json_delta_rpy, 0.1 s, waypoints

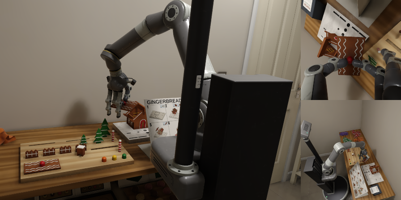R 637 145 211, 23 -31 -92, -60 70 -39, 11, tips 0 -21 158, 30 96 176, 0 14 160, -30 95 176. Base. Camera -630 497 594, 90 -36 -26, -35 -93 7

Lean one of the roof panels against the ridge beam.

{"arm": {"position": {"x": 46.1, "y": -29.7, "z": -1.6}, "rotation": {"roll": -5.3, "pitch": -4.0, "yaw": -12.3}, "grip": 0.00, "thumb": {"thumb_x": 0.0, "thumb_y": 5.9, "thumb_z": -3.2}, "index": {"index_x": 0.0, "index_y": -0.4, "index_z": 0.2}, "middle": {"middle_x": 0.0, "middle_y": -8.7, "middle_z": -4.2}}}
